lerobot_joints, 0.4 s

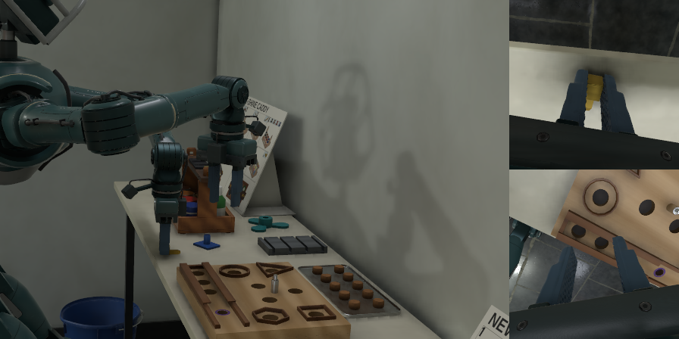R joints 107 67 -97 106 -81 96 -3, 430 -335 187, 1 0 -100, 66 -75 0, 39. L joints 84 -5 -101 87 85 -80 85, 357 -112 19, -1 0 -100, 14 99 0, 15. Torso joints 345. Base. Camera 16 -1821 574, 30 93 -21, 95 -29 5
{"right_j1.pos": 107.2, "right_j2.pos": 67.0, "right_j3.pos": -97.2, "right_j4.pos": 105.6, "right_j5.pos": -81.3, "right_j6.pos": 96.0, "right_j7.pos": -2.7, "right_grip.pos": 35, "left_j1.pos": 84.0, "left_j2.pos": -5.0, "left_j3.pos": -100.8, "left_j4.pos": 87.0, "left_j5.pos": 84.9, "left_j6.pos": -79.6, "left_j7.pos": 85.0, "left_grip.pos": 14, "t1.pos": 344.8, "forward.pos": 0.0, "left.pos": 0.0, "turn_left.pos": 0.0}

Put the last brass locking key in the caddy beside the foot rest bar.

{"right_j1.pos": 107.2, "right_j2.pos": 67.0, "right_j3.pos": -97.2, "right_j4.pos": 105.6, "right_j5.pos": -81.3, "right_j6.pos": 96.0, "right_j7.pos": -2.8, "right_grip.pos": 36, "left_j1.pos": 89.6, "left_j2.pos": 4.3, "left_j3.pos": -97.4, "left_j4.pos": 96.1, "left_j5.pos": 89.2, "left_j6.pos": -82.7, "left_j7.pos": 96.2, "left_grip.pos": 0, "t1.pos": 344.5, "forward.pos": -0.1, "left.pos": 0.1, "turn_left.pos": 0.0}
